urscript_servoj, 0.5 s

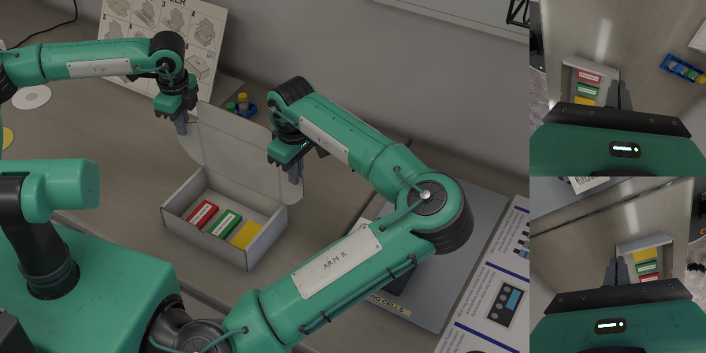R joints 124 44 -112 109 -68 85 -13, 536 -205 188, 2 0 -100, -96 30 -2, 2. L joints 110 28 -97 94 -74 91 -26, 591 91 186, 2 0 -100, 100 -3 2, 2. Torso joints 481. Base. Camera -341 -573 1177, 62 31 -72, 40 -92 -5
servoj([2.1638, 0.7598, -1.9561, 1.8996, -1.1785, 1.4755, -0.2304]) # right
rq_move(250) # right
servoj([1.9167, 0.4894, -1.6879, 1.6450, -1.2836, 1.5866, -0.4584]) # left
rq_move(250) # left
set_torso([0.481])
set_base([0.000, 0.000, 0.0000])

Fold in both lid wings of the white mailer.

servoj([2.1836, 0.7269, -1.9900, 1.8944, -1.2073, 1.4228, 0.1424]) # right
rq_move(255) # right
servoj([1.9325, 0.4906, -1.7142, 1.6519, -1.3095, 1.5391, -0.0968]) # left
rq_move(255) # left
set_base([0.000, 0.000, -0.0003])
